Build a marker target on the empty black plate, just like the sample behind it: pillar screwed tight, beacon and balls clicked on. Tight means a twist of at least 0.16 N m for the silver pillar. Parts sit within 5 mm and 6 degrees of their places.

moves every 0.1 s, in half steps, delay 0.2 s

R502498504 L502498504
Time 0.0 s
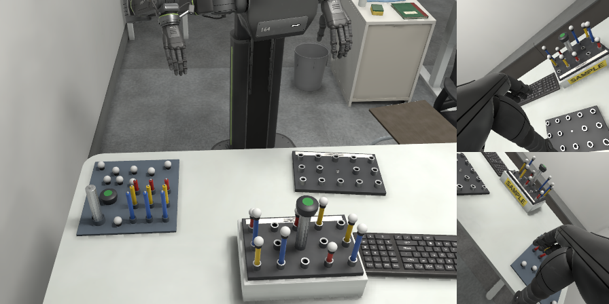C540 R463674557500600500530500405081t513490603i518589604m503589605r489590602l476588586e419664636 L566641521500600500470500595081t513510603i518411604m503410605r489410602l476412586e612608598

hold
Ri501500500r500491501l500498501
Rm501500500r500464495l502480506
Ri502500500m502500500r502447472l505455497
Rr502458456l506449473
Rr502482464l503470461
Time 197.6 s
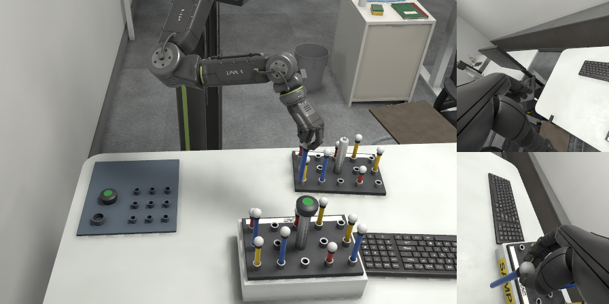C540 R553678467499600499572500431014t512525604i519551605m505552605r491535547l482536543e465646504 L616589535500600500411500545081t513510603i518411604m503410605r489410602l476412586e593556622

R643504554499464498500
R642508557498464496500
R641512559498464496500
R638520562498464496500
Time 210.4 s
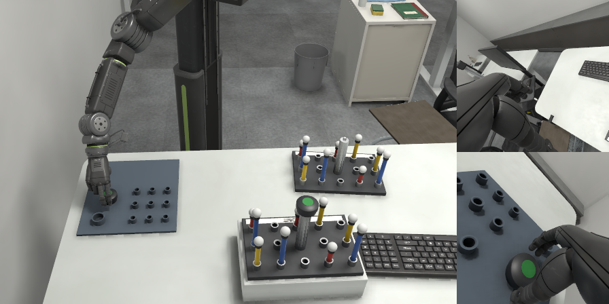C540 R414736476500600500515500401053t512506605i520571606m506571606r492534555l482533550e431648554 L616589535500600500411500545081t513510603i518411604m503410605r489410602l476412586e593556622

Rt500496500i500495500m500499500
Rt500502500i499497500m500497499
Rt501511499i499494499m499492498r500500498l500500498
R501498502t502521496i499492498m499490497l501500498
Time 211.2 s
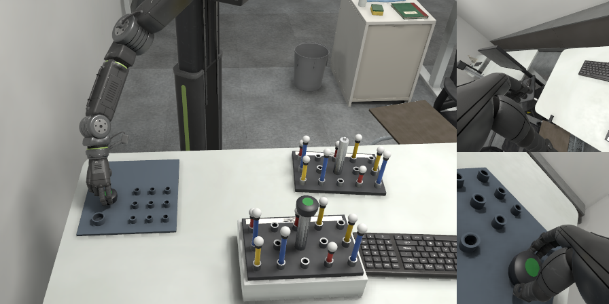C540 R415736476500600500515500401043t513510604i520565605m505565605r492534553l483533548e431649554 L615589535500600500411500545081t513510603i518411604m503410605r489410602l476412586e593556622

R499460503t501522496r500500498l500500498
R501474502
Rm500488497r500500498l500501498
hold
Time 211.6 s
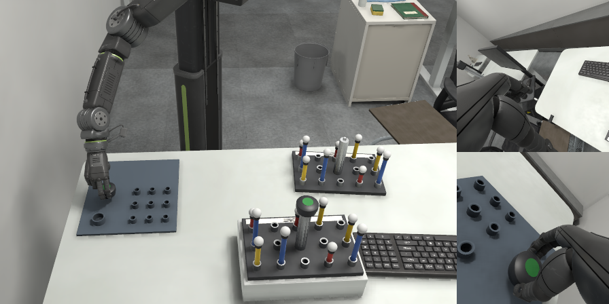C540 R414730476500600500515501401042t513510605i520565605m505565605r492534551l482533545e427644556 L616589536500600500411500545081t513510603i518411604m503410605r489410602l476412586e593556622

hold
Rt500522496r500501498l500501499
R516492507500496500500
R546480512499490498500e498498527
R580468517499482498500e504508548
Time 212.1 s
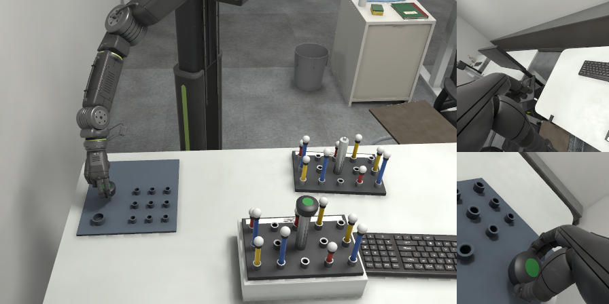C540 R414729476500600500515500401043t512510605i520565605m505565605r492534549l482534544e426643557 L615589535500600500411500545081t513510603i518411604m503410605r489410602l476412586e593556622

R608460521500478500500r500501499e510512556
R622456524500474500500e510510552
R631456524500472500500
R635458525499472498500
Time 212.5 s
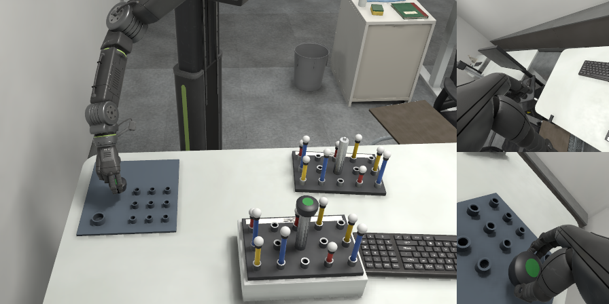C540 R425725478500600500523500403042t511510604i520565605m505565605r492535547l482535543e426643563 L615589535500600500411500545081t513510603i518411604m503410605r489410602l476412586e593556622

R638460526499472498500
R638462526499472498500
R638462526500472500500
R638462526500472500500
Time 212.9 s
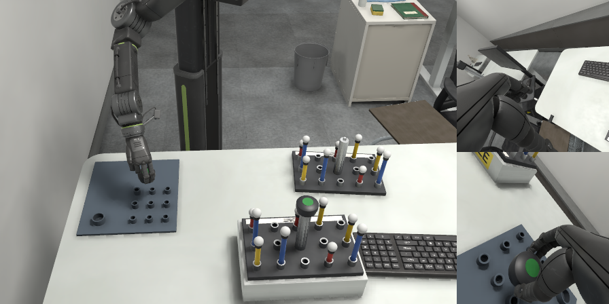C540 R446719481500600500537500407042t511510604i520565605m505565605r492535547l482535543e428644569 L616589535500600500411500545081t513510603i518411604m503410605r489410602l476412586e593556622

R639462528499472498500
R638462526499472498500
R638464526501470497500
R638464526502470499500
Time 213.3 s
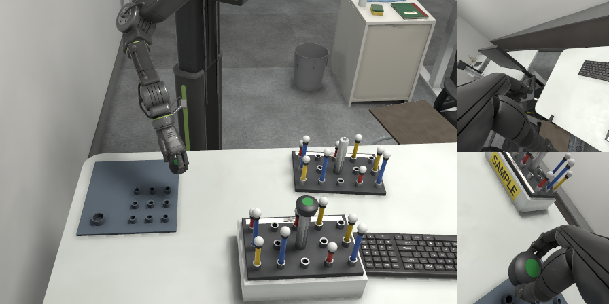C540 R468713485499600500551500414042t511510604i520565605m505565605r492535547l482535543e431648571 L616589535500600500411500545081t513510603i518411604m503410605r489410602l476412586e593556622

R638466526502472499500e525532460
R638466526499472498500e521528446
R636466526499472498500t503522496r499501500e526530442
R637466528499472498500
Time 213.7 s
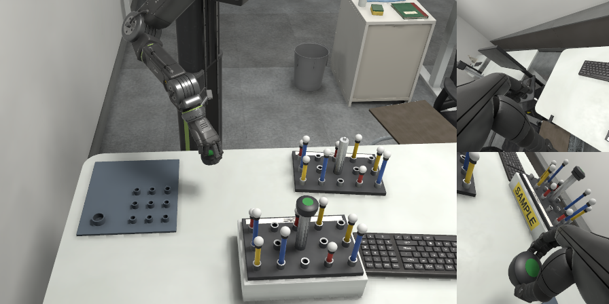C540 R491708489499600500564501423042t511510604i520565605m505565605r492535547l482535543e435653567 L616589535500600500411500545081t513510603i518411604m503410605r489410602l476412586e593556622

R637466528499472498500
R639468528500472500500
R638470526500472500500
R638470526500470500500
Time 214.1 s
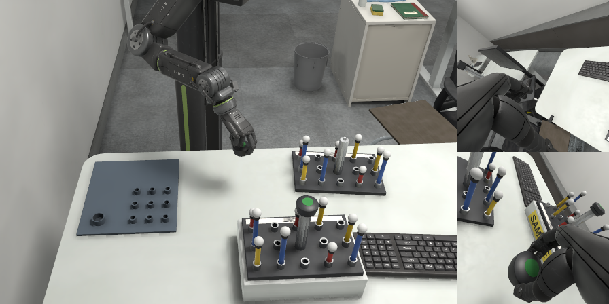C540 R513703493500600500575500434042t512510604i520565605m505565605r491536547l482535543e441659558 L616589535500600500411500545081t513510603i518411604m503410605r489410602l476412586e593556622

R638472526501470497500
R639472528501472497500
R639474528501472497500
R639476528499472498500e601512420
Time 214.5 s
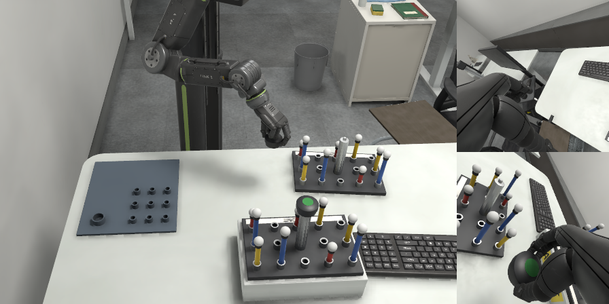C540 R536698497499600500585501447042t513510604i520565605m505565605r491536547l482535543e453665547 L616589535500600500411500545081t513510603i518411604m503410605r489410602l476412586e593556622

R639478528499470498500e600500412
R639484528500472500500e606496420
R639490528500472500500
R629502525501474497500t500522496
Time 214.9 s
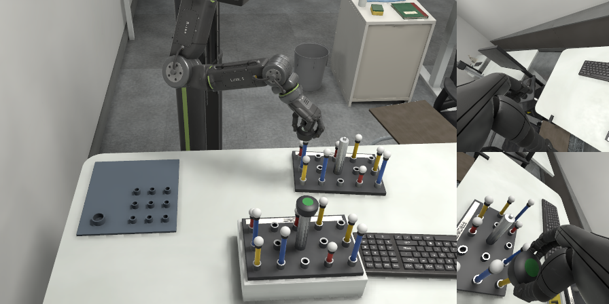C540 R559695501499600500592500461042t513510604i520565605m505565605r491536547l482535543e469669534 L616589535500600500411500545081t513510603i518411604m503410605r489410602l476412586e593556622

R616516524501474497500
R586522519501480497500
R550518512
hold
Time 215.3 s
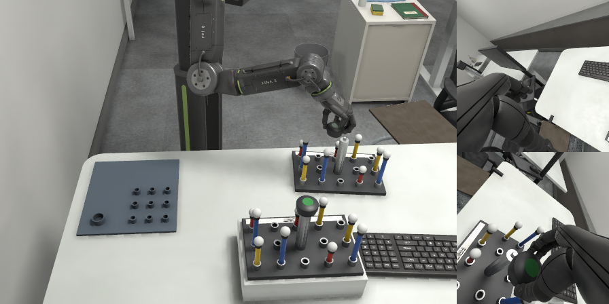C540 R580695504499600500597501475042t512510604i520565605m505565605r491536547l482535543e487668526 L616589535500600500411500545081t513510603i518411604m503410605r489410602l476412586e593556622

hold
hold
hold
hold
